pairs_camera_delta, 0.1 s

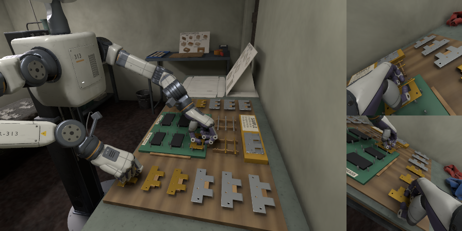R -143 188 610, 10 75 65, 98 3 -18, 8, tips 17 30 106, 18 64 108, 6 44 64, -10 41 57, -22 41 52. L 110 107 707, 5 98 21, -94 -2 33, 4, tips 17 -33 106, 18 -61 108, 7 -43 74, -10 -40 66, -22 -40 59. Base. Camera 1296, -6 -89 -45

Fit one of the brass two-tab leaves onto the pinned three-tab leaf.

R: position x=+0 y=-13 z=-6 rotation rx=+0.0 ry=+0.0 rz=-0.1 grip=-8 thumb thumb_x=+0 thumb_y=+7 thumb_z=-3 index index_x=+1 index_y=-8 index_z=-3 middle middle_x=+0 middle_y=+1 middle_z=+0 ring ring_x=+0 ring_y=+1 ring_z=-1 little little_x=+0 little_y=+0 little_z=-1 | L: position x=-2 y=-17 z=-2 grip=-1 thumb thumb_x=+0 thumb_y=+0 thumb_z=+0 index index_x=+0 index_y=+0 index_z=+0 middle middle_x=+0 middle_y=+0 middle_z=+0 ring ring_x=+0 ring_y=+0 ring_z=+0 little little_x=+0 little_y=+1 little_z=+0 | base forward=+0 left=+0 turn_left=+0.0
